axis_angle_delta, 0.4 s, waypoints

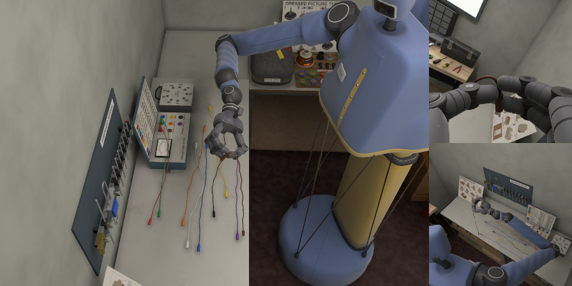R 665 179 1344, 34 94 -7, 85 -28 44, 0, tips 0 -14 159, 15 5 160, -15 12 161. Base. Camera 898 1048 2503, -14 -62 -77, -97 24 -2

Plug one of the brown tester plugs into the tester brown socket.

position: 13.8 -4.4 0.5; rotation: 0.01 0.02 -1.00 10.3; gripper: 0.0; thumb: 0.0 0.4 -0.2; index: 0.0 -0.3 -0.2; middle: 0.0 -0.4 -0.2
base: 0.0 0.0 0.0
